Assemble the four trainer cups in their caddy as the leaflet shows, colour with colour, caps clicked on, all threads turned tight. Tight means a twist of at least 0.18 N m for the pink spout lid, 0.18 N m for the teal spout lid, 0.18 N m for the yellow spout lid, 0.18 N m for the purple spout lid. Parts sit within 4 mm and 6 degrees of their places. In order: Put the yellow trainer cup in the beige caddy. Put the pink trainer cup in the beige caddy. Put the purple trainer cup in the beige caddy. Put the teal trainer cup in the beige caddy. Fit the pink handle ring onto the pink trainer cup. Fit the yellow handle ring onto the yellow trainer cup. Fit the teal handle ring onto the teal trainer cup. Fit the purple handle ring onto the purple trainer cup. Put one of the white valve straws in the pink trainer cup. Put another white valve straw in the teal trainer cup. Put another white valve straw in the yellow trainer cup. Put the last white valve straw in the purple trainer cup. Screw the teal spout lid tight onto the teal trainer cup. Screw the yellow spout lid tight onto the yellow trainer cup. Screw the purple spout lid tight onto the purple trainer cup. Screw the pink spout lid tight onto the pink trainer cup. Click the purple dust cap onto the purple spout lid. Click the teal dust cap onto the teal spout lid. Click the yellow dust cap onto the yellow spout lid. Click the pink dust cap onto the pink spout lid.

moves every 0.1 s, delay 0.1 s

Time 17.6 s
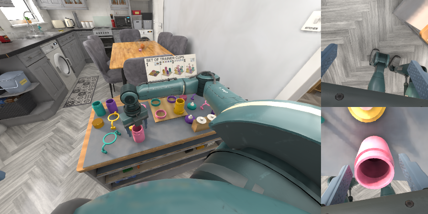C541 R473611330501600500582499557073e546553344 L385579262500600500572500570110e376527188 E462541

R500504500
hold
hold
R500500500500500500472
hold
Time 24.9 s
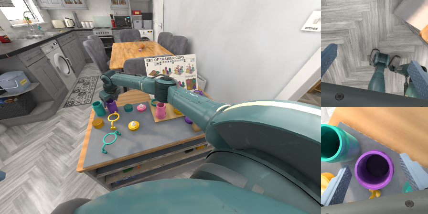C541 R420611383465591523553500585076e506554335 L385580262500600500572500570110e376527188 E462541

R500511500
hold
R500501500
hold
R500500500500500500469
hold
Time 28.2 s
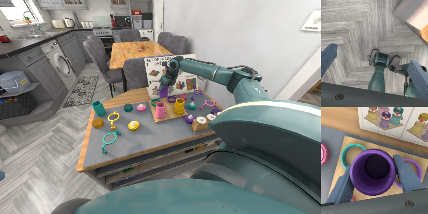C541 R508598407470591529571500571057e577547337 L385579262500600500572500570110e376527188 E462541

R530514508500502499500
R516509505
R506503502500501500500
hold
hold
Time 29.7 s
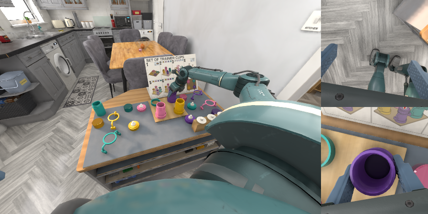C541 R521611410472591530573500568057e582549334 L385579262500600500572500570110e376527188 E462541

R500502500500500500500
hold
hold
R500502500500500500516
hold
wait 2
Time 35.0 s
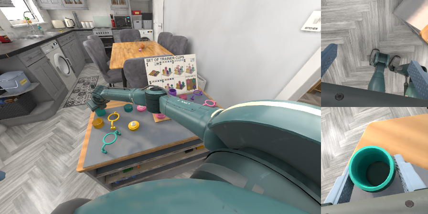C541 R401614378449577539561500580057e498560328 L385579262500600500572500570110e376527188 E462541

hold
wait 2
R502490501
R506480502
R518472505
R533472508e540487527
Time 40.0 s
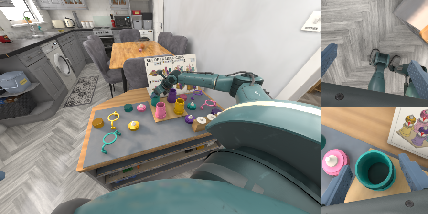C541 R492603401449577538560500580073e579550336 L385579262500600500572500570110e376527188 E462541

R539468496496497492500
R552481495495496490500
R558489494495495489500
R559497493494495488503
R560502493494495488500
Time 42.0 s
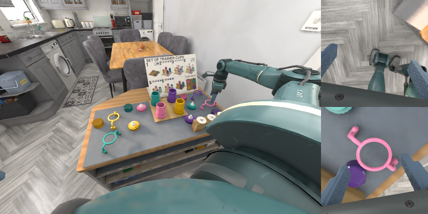C541 R585606391500600499535501594079e601540319 L385579262500600500572500570110e376527188 E462541

hold
R499511500
R499521499
R500525499
R500522500
R500516500
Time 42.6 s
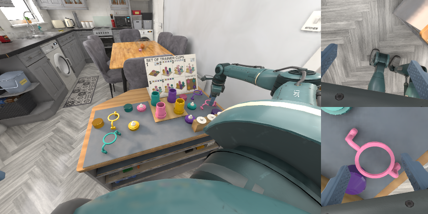C541 R585614391501600499535501594079e600541320 L385579262500600500572500570110e376527188 E462541

R500509500
hold
R500501500
R500500500500500500471
hold
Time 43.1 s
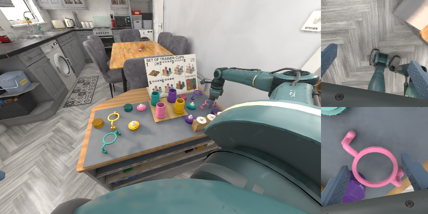C541 R585617391500600499535501594079e600541320 L385579262500600500572500570110e376527188 E462541

hold
hold
hold
hold
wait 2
R500490500
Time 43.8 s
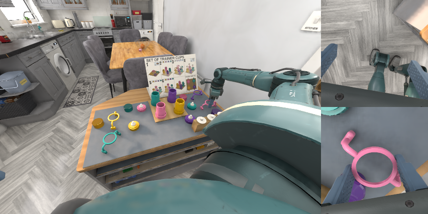C541 R585617391500600499534501594062e600541320 L385579262500600500572500570110e376527188 E462541

R497479499
R489467497
R479462495
R470461493
R463465491
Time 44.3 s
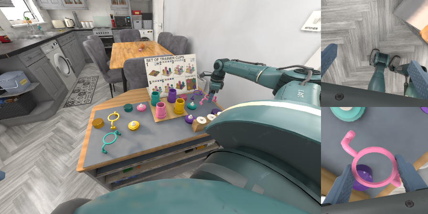C541 R579603389501600499535500594062e601539319 L385579262500600500572500570110e376527188 E462541

R458470489
R455474489
R453477488
R451480488
R450483487e485501515
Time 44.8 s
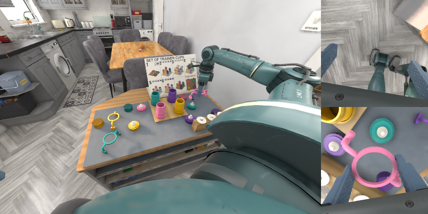C541 R554588383501600500535500594062e598540323 L385579262500600500572500570110e376527188 E462541

R449486487e482500517 Le501497500
R449489487
R449491488
R448494488
R448499487500499500500
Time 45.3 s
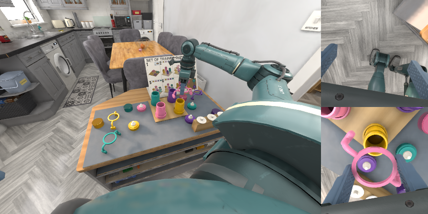C541 R528582377501600500535500594062e586541332 L385579262500600500572500570110e376526188 E462541

R448504487
R450511488
R456522489
R464531491
R479534495
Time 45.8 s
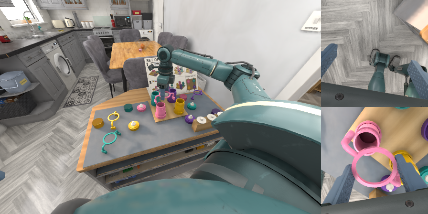C541 R504590371501600500534500594062e571545340 L385579262500600500572500570110e376526188 E462541

R492531498e496505501
R499519500e502501499
Re502501499
hold
hold
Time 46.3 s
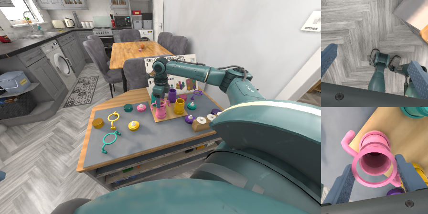C541 R501599370501600500534500594062e570547340 L385580262500600500572500570110e376527188 E462541

R501505500
R501510500
R501513500
R500512501
R500512500
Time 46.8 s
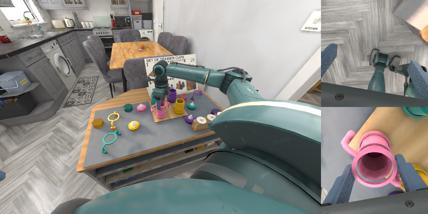C541 R502604370501600500534500594062e570549340 L385580262500600500572500570110e376527188 E462541

R500511500
R500510500
R500507500
R500504500
hold
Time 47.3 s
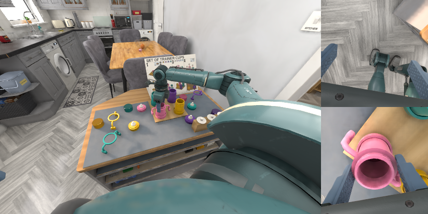C541 R502608370501600500534500594062e570550340 L385580262500600500572500570110e376527188 E462541

hold
R500501500500500500516
hold
hold
hold
R500494500
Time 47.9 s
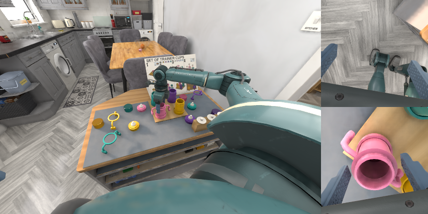C541 R502608370501600500534500594078e570550340 L385580262500600500572500570110e376527188 E462541

R500483500
R493472499500502500500
R480466496500506500500
R465470494500511500500
R453481491500515500500e460496511
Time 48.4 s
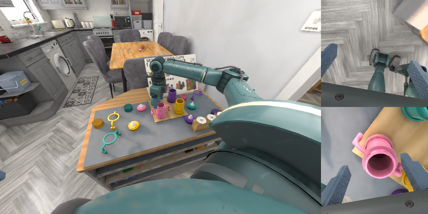C541 R494595369501600500542500591078e564548342 L385580262500600500572500570110e376527188 E462541

R446493490500517500500e452497510
R444499490500518500500
R444503491500518500500
R444507490500518500500
R444510490500518500500
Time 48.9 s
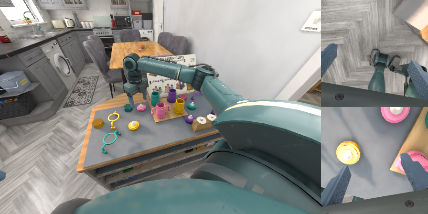C541 R466594364501600500568500573078e537548345 L385580262500600500572500570110e376527188 E462541

R445511490500518500500
R446514490500517501500
R446517491501517501500
R453520492501515500500
R463521494501512500500
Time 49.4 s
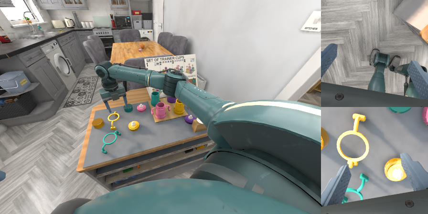C541 R438602359501600499587499549078e509550337 L385580262500600500572500570110e376527188 E462541

R478517497500507501500
R490509499500503501500
hold
hold
hold
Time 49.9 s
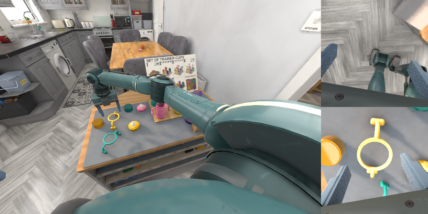C541 R432606358501600500590499543078e503552334 L385580262500600500572500570110e376527188 E462541

R500510501
R500520501e501507498
R500525500e500509497
R500522500e500509497
R500516500e499505498
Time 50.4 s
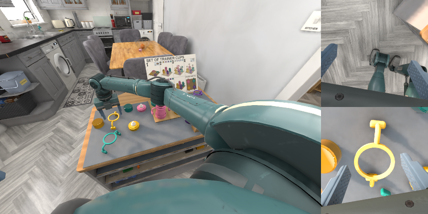C541 R432615358501600500590500543078e502555333 L385580262500600500572500570110e376527188 E462541

R500510500e500503499
R500503500e501503499
Re500501500
hold
R500500501501500500472
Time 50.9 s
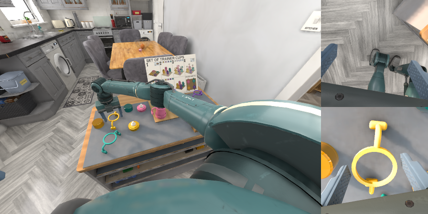C541 R432617358501600500590499543078e502556332 L385579262500600500572500570110e376527188 E462541

hold
R500500500
hold
hold
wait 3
R501489500
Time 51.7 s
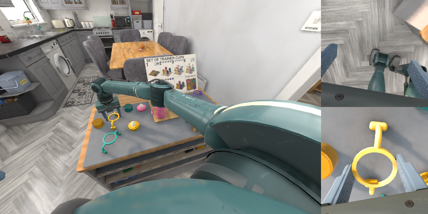C541 R432617358501600500590499543062e502556332 L385579262500600500572500570110e376527188 E462541

R504477501499502500500
R514466503500506500500
R526463505500510500500
R538464508500514500500
R545469510499517500500
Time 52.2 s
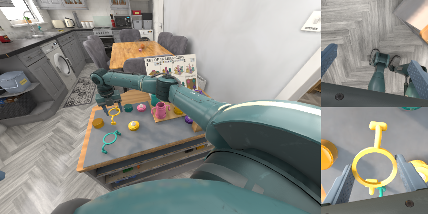C541 R440603360500600501594500534062e514551340 L385579262500600500572500570110e376527188 E462541

R548475510499519500500
R549479510499520500500e548493512
R550484510499520499500e545492509
R550486511499519499500
R550488511500519499500
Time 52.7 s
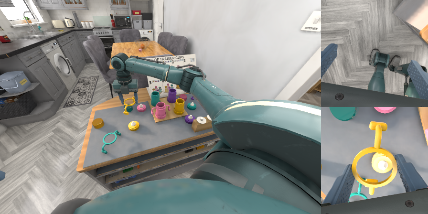C541 R465592365500600500600500500062e538547345 L385579262500600500572500570110e376527188 E462541

R550489510500520500500
R550492510499520500500
R549493511499519500500
R548494511500519499500
R549496511500519499500
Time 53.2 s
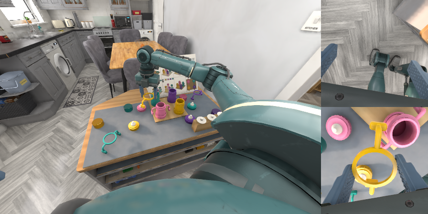C541 R490587371500600500594500466062e561546343 L385579262500600500572500570110e376527188 E462541

R549499510500519500500
R549500510500519500500
R549502510500519500500
R549506511499519499500e533494484
R548513511499519500500e531494483
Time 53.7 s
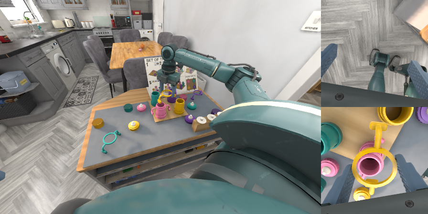C541 R516587376500600500577500436062e580545336 L385579262500600500572500570110e376526188 E462541

R544519510500518500500
R530526507500512500500
R514528503500505499500
R504520501500501499500
hold
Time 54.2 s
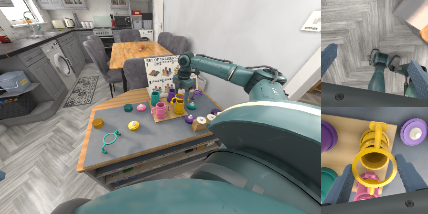C541 R532598379501600499561498421062e588545330 L385580262500600500572500570110e376527188 E462541

hold
hold
R500505500500503500500
R500510500500505500500
R500513500500504500500
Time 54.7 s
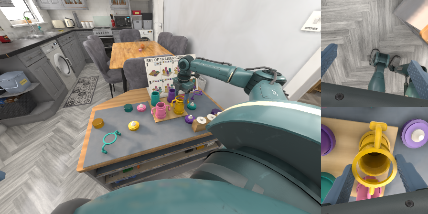C541 R532601379501600499558499419062e588545330 L385580262500600500572500570110e376527188 E462541

R500512501
R500511500
R500511500
R500510500
R500507500
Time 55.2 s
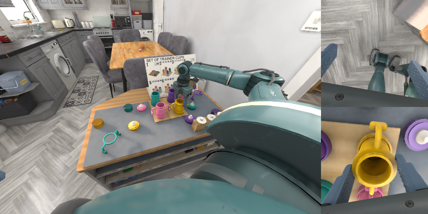C541 R532607379501600499557499418062e588547330 L385579262500600500572500570110e376527188 E462541

R500504500
hold
hold
R500502500500500500515
hold
hold
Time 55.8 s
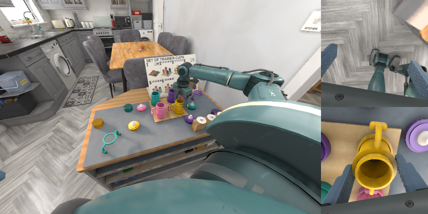C541 R532608380501600500558499418070e588547330 L385580262500600500572500570110e376527188 E462541

hold
R500494499
R499483499
R491475494
R476473486500497500500
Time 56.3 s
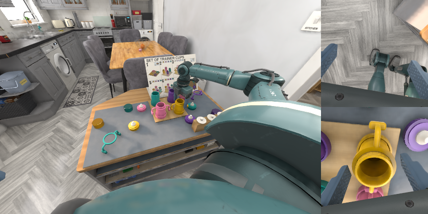C541 R531603379501600500557499418077e588546331 L385579262500600500572500570110e376527188 E462541

R463478478500495500500
R456485473500494500500
R454491471500494500500e476503514
R453495471499494500500e472502515
R452498470499494500500
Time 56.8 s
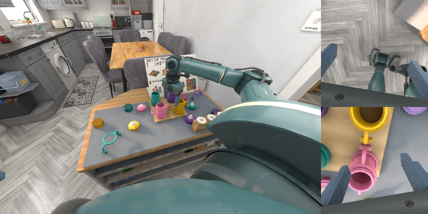C541 R513595368501600500564500423077e581547335 L385579262500600500572500570110e376527188 E462541

R452500470500494500500
R452502470500494500500
R452502471500494501500
R452503471500494500500
R453504471500494500500e456505507
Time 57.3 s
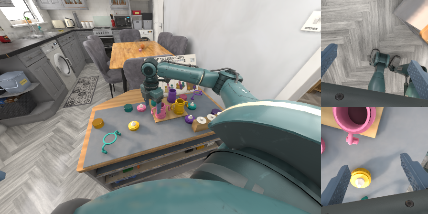C541 R486595352500600500572500431077e557551343 L385580262500600500572500570110e376527188 E462541

R452506470500494500503e455504505
R452507471500494501500e454504502
R453508471500494501500
R453508471500494501500
R453510470500494500500
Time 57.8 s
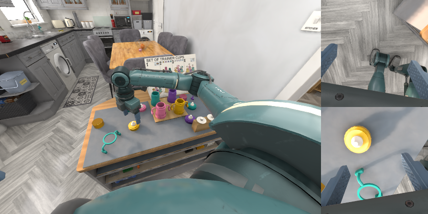C541 R464598338500600500579500438080e538553344 L385579262500600500572500570110e376527188 E462541

R453512471500495500500
R458513475500495500500
R467515480500496501500
R479513487500497501500
hold
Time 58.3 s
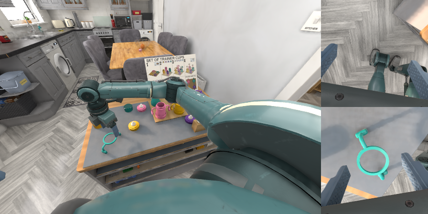C541 R440605323501600500584500446080e513557338 L385580262500600500572500570110e376527188 E462541

hold
hold
R500500500
R500502500
R500510500e500501500
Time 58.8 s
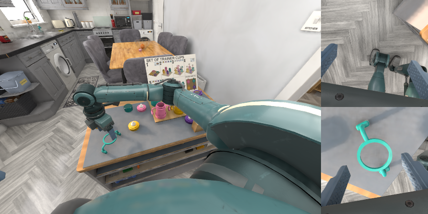C541 R439606323500600500585500447080e513558337 L385580262500600500572500570110e376527188 E462541

R500520500
R499524500
R500522500
R500515500
R500509500
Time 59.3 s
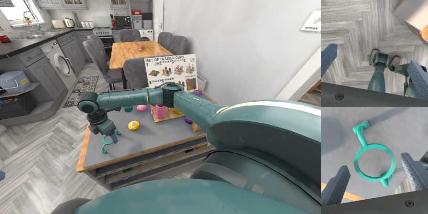C541 R439615323500600500585500447080e513561337 L385579262500600500572500570110e376527188 E462541

hold
hold
R500500500
R500500500500500500469
hold
hold
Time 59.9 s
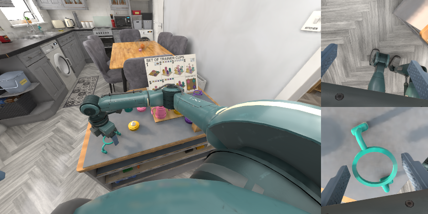C541 R439617323500600500585500447076e513562336 L385579262500600500572500570110e376527188 E462541

hold
hold
hold
hold
hold
R501490501
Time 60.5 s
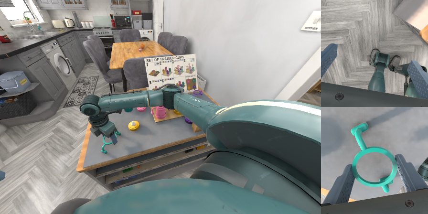C541 R439617323500600500585500447063e513562336 L385579262500600500572500570110e376527188 E462541

R502478503500501500500
R507467511500504500500
R514462520500507500500
R520464529500510500500e521480512
R524468535499512500500
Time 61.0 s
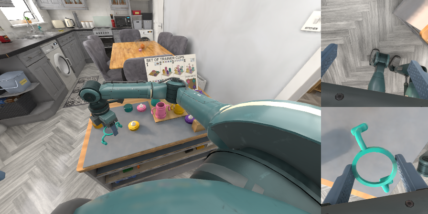C541 R443603329500600500581500441063e516557339 L385579262500600500572500570110e376527188 E462541

R527474540499513499500
R529478542500514499500
R529481543500514500500
R530484543500515500500
R530488544500515500500
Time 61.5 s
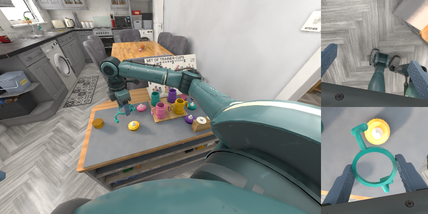C541 R458591350500600499564500423063e530550344 L385580262500600500572500570110e376527188 E462541

R530489544501515500500e523491503
R531491545501515499500e521491502
R531493545500515499500e518491501
R531497545500515500500
R531497546500515500500
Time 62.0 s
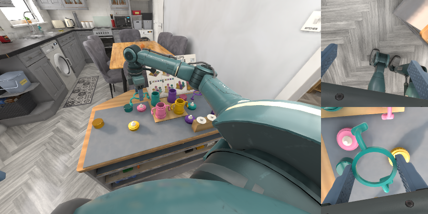C541 R474587373501600499541499409063e541546345 L385580262500600500572500570110e376527188 E462541

R531501545500515500500
R530505545501515500500
R529514543501514500500
R526521539501513500500
R516528525501509499500
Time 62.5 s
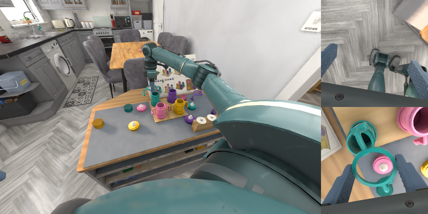C541 R491591397500600499513499401063e544546345 L385580262500600500572500570110e376527188 E462541

R507529511
R501519503
R500507501
hold
hold
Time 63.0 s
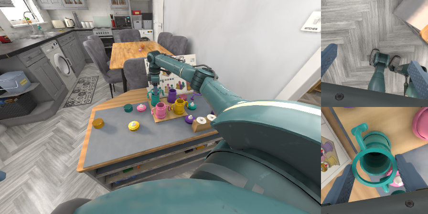C541 R493599401501600500510500401063e543549345 L385580262500600500572500570110e376527188 E462541

hold
R499505499
R499510499
R499513499
R500512500
R500512500
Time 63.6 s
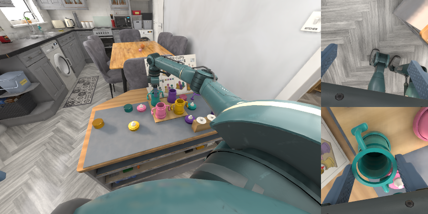C541 R492603400501600500510500401063e543551345 L385580262500600500572500570110e376527188 E462541

R500511500
R500509500e500499501
R500507500e500499501
hold
R500502500
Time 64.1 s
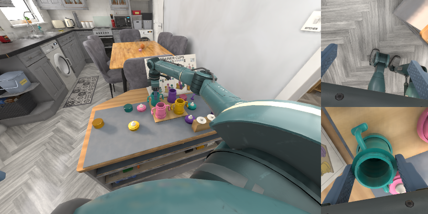C541 R492607400501600500510500401063e543551345 L385580262500600500572500570110e376527188 E462541

hold
hold
R500502500499500500515
hold
hold
hold
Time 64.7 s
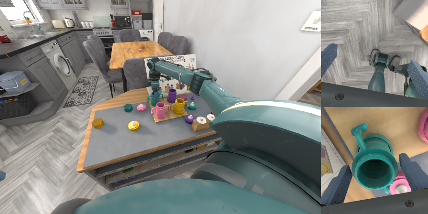C541 R492608400501600499510499401078e542552345 L385580262500600500572500570110e376527188 E462541

R500494500
R501484500
R510475503501497500500
R525472507503492499500
R540475511504487497500
